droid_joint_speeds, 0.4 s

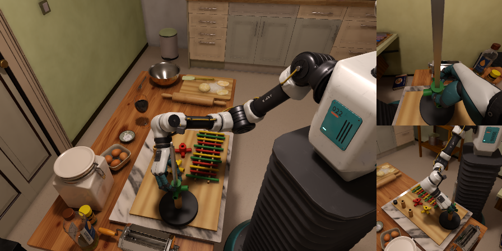R joints 18 26 95 72 -90 -12, 455 -214 947, -32 46 -83, 81 58 1, 30, tips 15 24 124, 24 69 125, 6 69 125, -10 43 56, -22 42 51. Torso joints 432. Base. Camera 573 282 1712, -24 -69 -69, -93 36 -3

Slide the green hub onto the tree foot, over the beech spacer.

[-0.02, -0.09, -0.22, -0.08, 0.06, -0.24, 0.84, 0.000, 0.000, 0.000, 0.000, 0.000, 0.000, 0.000, 0.000, 0.000, 0.000, 0.000, 0.000, 0.000, 0.000, 0.000, 0.000, 0.000, 0.000, 0.000]
